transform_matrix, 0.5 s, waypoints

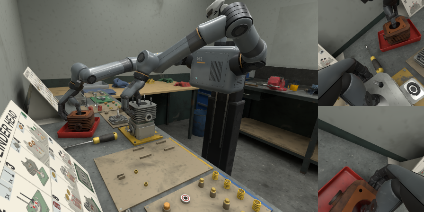R 780 -300 64, -21 13 -97, 83 -49 -25, 44, tips 17 17 123, 26 77 124, 6 77 124, -15 77 121. L 586 -50 130, -24 2 -97, -96 12 24, 23, tips 17 -26 123, 25 -66 125, 6 -66 124, -14 -65 121. Base. Camera 977 583 379, -62 -73 -29, -77 64 4
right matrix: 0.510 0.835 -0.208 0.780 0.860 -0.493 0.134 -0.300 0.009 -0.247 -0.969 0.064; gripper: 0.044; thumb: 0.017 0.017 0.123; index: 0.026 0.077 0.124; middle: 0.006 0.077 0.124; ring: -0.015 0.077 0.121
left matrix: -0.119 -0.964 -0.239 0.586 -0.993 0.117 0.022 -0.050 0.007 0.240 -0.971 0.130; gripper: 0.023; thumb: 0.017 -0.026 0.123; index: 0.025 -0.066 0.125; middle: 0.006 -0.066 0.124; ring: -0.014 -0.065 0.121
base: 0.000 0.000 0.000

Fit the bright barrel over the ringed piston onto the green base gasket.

right matrix: 0.511 0.834 -0.209 0.780 0.860 -0.493 0.134 -0.301 0.009 -0.248 -0.969 0.064; ring: -0.016 0.077 0.121
left matrix: -0.119 -0.961 -0.251 0.585 -0.993 0.117 0.022 -0.050 0.008 0.252 -0.968 0.133; gripper: 0.008; thumb: 0.023 -0.069 0.102; index: 0.023 -0.038 0.113; middle: 0.006 -0.051 0.118; ring: -0.013 -0.058 0.119
